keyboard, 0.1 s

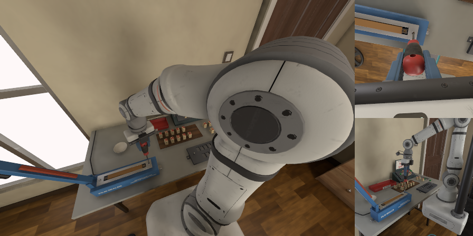R -155 467 320, -2 100 0, 81 1 59, 31. Base. Camera 724, 0 67 74, 100 0 0

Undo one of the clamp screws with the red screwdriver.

> w1 q13 x31
